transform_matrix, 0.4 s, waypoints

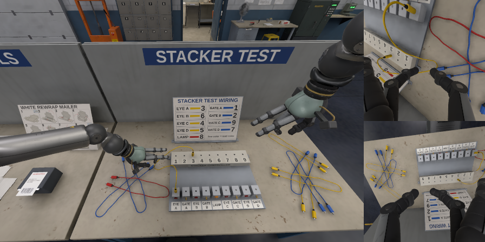R 443 -346 437, 0 0 -100, 0 100 0, 23, tips 0 -21 145, 23 103 129, 0 19 146, -23 103 129. L 487 157 134, 11 -48 -87, -22 84 -49, 23, tips 0 21 145, 23 -102 129, 0 -20 147, -23 -100 132. Base. Head 0 45. Camera 136 0 791, 70 0 -71, 0 -100 0
right matrix: -1.000 0.000 -0.002 0.443 0.000 1.000 0.001 -0.346 0.002 0.001 -1.000 0.437; gripper: 0.023; thumb: 0.000 -0.021 0.145; index: 0.023 0.103 0.129; middle: 0.000 0.019 0.146; ring: -0.023 0.103 0.129
left matrix: -0.969 -0.222 0.106 0.487 -0.246 0.841 -0.482 0.157 0.018 -0.493 -0.870 0.134; gripper: 0.023; thumb: 0.000 0.021 0.145; index: 0.023 -0.102 0.129; middle: 0.000 -0.020 0.147; ring: -0.023 -0.100 0.132
base: 0.000 0.000 0.000
head: 0.000 0.786

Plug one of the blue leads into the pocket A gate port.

right matrix: -1.000 0.000 -0.003 0.443 0.000 1.000 0.001 -0.345 0.003 0.001 -1.000 0.436; thumb: 0.000 -0.021 0.144; middle: 0.000 0.020 0.146
left matrix: -0.768 -0.615 0.179 0.500 -0.616 0.631 -0.472 0.170 0.177 -0.473 -0.863 0.131; index: 0.023 -0.103 0.129; middle: 0.000 -0.020 0.146; ring: -0.023 -0.103 0.129
